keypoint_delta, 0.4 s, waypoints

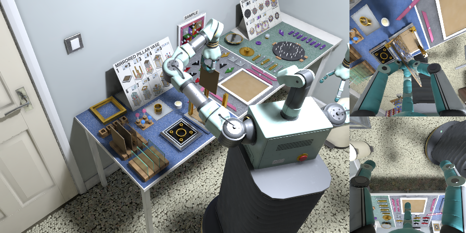R 830 1075 1206, 0 100 0, -98 0 -21, 142, tips 0 -82 147, 71 41 147, -71 41 147. L 186 1016 1284, 2 100 3, 70 -3 71, 0, tips 0 11 146, 6 -4 145, -5 -4 145. Base. Camera 1329, 0 73 68, 100 -1 0

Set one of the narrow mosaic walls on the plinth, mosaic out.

R500500500t500500500m500500500 L554501526505499505498499498t500485492i484510488m518511486 B500500500
